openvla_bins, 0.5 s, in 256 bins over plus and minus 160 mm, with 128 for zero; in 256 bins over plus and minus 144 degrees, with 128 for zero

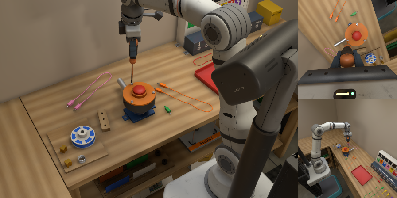R -58 -175 1292, -2 70 72, 11 71 -69, 31. Base. Camera 1920, 2 -71 -71

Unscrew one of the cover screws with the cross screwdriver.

126 130 126 127 167 167 51 128 128 128
